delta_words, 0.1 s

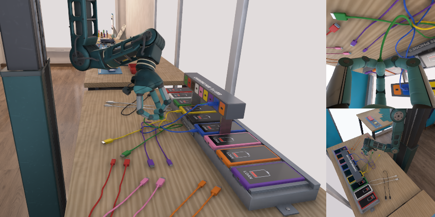R 9 306 715, 42 88 -23, 80 -24 55, 11, tips 0 -16 138, 12 7 136, 10 -6 123. Base. Camera 412, 2 36 93, 100 -4 0

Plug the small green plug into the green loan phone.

R left 8 down 3 away 53 tipaway 1 ccw 10 tipleft 1 close 11t500517486i480488481m500500500
